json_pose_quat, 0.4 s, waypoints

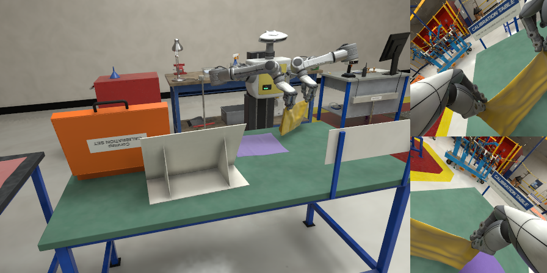R 647 -145 192, 1 1 -100, 93 38 1, 0, tips 17 40 135, 28 50 134, 7 53 135, -11 47 60. L 533 39 190, 2 0 -100, -92 -38 -1, 0, tips 17 -42 135, 28 -51 135, 6 -51 135, -11 -46 60. Base. Camera 1977 -888 630, -91 17 -38, 21 98 -5
{"right": {"position": [0.647, -0.145, 0.192], "rotation": [0.002, 0.558, 0.830, 0.005], "gripper": 0.000, "thumb": [0.017, 0.040, 0.135], "index": [0.028, 0.050, 0.134], "middle": [0.007, 0.053, 0.135], "ring": [-0.011, 0.047, 0.060]}, "left": {"position": [0.533, 0.039, 0.190], "rotation": [0.004, -0.832, 0.555, -0.007], "gripper": 0.000, "thumb": [0.017, -0.042, 0.135], "index": [0.028, -0.051, 0.135], "middle": [0.006, -0.051, 0.135], "ring": [-0.011, -0.046, 0.060]}, "base": [0.000, 0.000, 0.000]}

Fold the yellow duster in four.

{"right": {"position": [0.706, -0.103, 0.127], "rotation": [-0.002, 0.544, 0.839, 0.001], "thumb": [0.021, 0.073, 0.120], "index": [0.021, 0.038, 0.129], "middle": [0.005, 0.039, 0.127], "ring": [-0.011, 0.046, 0.060]}, "left": {"position": [0.584, 0.076, 0.126], "rotation": [0.003, -0.841, 0.540, 0.000], "thumb": [0.021, -0.073, 0.121], "index": [0.020, -0.037, 0.128], "middle": [0.005, -0.037, 0.127]}}
